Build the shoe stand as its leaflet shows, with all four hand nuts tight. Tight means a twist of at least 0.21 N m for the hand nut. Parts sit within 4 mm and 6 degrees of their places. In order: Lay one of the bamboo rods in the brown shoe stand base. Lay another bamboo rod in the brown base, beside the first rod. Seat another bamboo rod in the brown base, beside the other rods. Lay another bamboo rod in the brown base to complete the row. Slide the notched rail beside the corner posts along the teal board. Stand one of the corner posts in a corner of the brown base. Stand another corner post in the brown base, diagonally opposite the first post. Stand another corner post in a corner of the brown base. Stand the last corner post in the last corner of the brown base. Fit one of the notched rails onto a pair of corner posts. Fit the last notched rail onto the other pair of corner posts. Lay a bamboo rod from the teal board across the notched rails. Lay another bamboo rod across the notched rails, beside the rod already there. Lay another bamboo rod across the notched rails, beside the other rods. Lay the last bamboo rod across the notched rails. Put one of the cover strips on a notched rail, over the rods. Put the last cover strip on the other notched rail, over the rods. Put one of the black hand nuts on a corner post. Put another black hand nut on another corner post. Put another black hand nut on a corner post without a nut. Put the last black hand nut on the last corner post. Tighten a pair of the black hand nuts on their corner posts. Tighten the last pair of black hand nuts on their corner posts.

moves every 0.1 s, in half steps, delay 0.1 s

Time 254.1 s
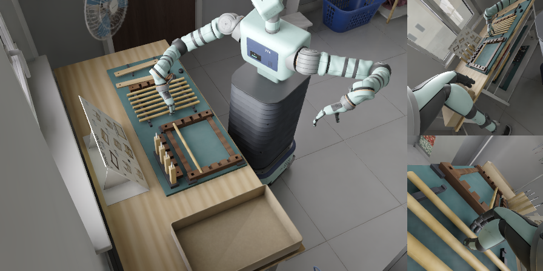C549 R468856602500600500543500410022t512522605i518557606m504557606e477824690 L636794531500600500599500514081t513510603i518411604m503410605e700774587

Rt500507500i500496500m500496500
Rt499506500i501497500m499496500
Rt500506500i501497500
Rt500507499i501497500m500496500
Rt501508499i500497500
Rt500509498i500497500m500496500
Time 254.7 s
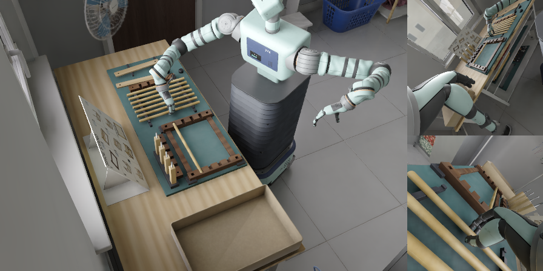C549 R468856602500600500543500410011t512528605i519553606m503552606e477824690 L636794531500600500599500514081t513510603i518411604m503410605e700774587

Rt500510498i499497500m500496500
Rt500511497
Ri499497500m500496500
Rt500511497m500495499
Ri500497500
